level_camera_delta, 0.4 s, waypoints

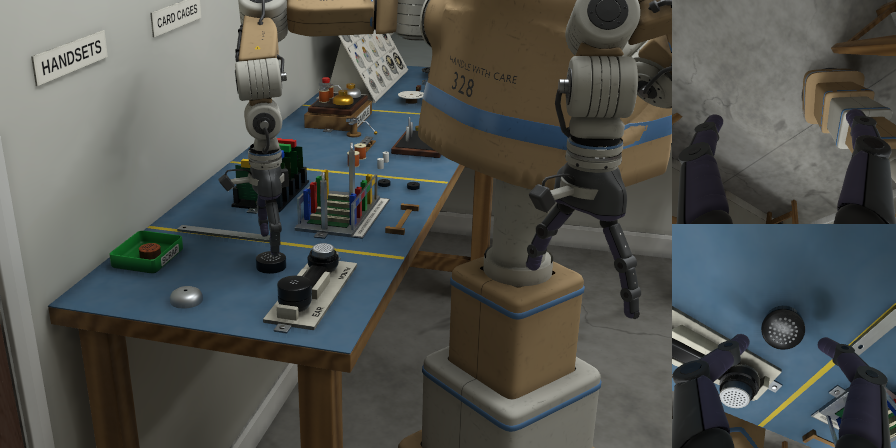R -137 695 1532, 0 100 0, -28 0 96, 73, tips 0 -45 146, 0 44 146. L 280 487 938, 0 100 0, -57 0 82, 126, tips 0 75 146, 0 -74 147. Base. Camera 754, -1 40 92, 100 2 0

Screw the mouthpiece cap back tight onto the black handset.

R500522498500500500501t500500500i500500500 L500500500500500500500 B500500500
